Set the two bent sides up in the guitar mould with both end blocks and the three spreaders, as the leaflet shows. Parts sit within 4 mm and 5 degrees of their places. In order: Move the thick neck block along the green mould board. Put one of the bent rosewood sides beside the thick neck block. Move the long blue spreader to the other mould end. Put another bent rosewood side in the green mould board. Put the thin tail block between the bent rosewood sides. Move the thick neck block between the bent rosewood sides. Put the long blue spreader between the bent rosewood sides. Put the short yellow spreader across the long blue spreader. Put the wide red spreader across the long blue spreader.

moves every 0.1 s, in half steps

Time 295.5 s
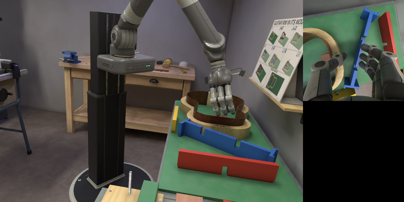C519 R586580480526592472451488414037t500468676i530529678m500529678r470529678e505445527

R494506472506532491500
R492518456505526494500
R489530443502518496500
R490530450
R493522468502502499500
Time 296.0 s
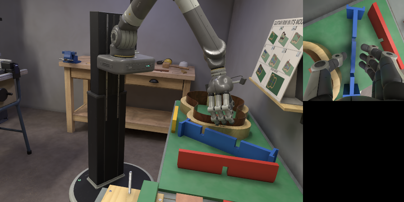C519 R584586469525592470436493423038t500468676i530529678m500529678r470529678e507450523

R496508485
hold
hold
hold
R500500500
hold
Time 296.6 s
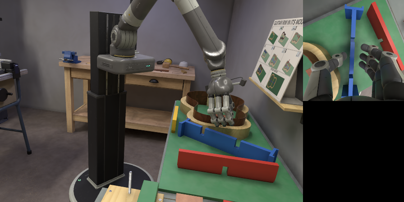C519 R584587467525592471436493423038t500468676i530529678m500529678r470529678e507451521

R500502500
hold
hold
hold
R499516498t500505500i500495500m500495500r500495500
R497532500
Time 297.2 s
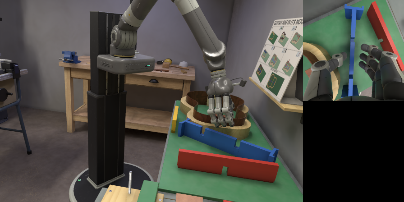C519 R583588467525592471436493423036t500469676i530529678m500529678r470529678e508452521

R498544501
R500548500i500499500m500499500r500499500
R500552500t500507498i500496499m500496499r500496499
R500550500t500502500i500499500m500499500r500499500
R500542500t500505498i500497499m500497499r500497499
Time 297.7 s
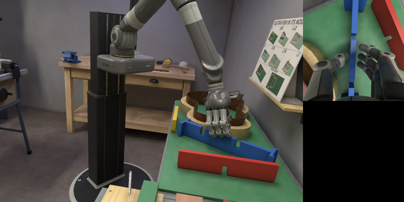C519 R583602467525592471436493423024t500476675i530523678m500523678r470523678e516459519

R500532500t500498501i500501501m500501501r500501501
R499516498
hold
R498500501
hold
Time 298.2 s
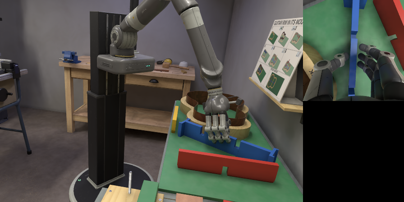C519 R583606467525592471436493423026t500474676i530524678m500524678r470524678e519461520

R500500500t500504500i500495499m500495499r500495499
Rt500505500i500494499m500494499r500494499
Ri500494500m500494500r500494500
Rt500505500i500495500m500495500r500495500
Rt500499500i500496500m500496500r500496500
